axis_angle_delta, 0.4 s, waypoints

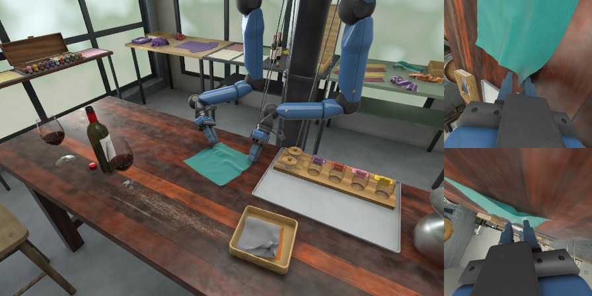R 356 -213 44, 32 75 -58, -87 0 -49, 24. L 352 7 30, 61 0 -79, -79 -1 -61, 24. Base. Camera 1130 426 724, -64 -49 -59, -60 80 -1

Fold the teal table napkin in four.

right position: 0.1 -0.2 0.3; rotation: 0.69 -0.04 0.72 0.5
left position: 0.0 0.0 0.3; rotation: 0.74 0.48 0.48 0.2
base: 0.0 0.0 0.0
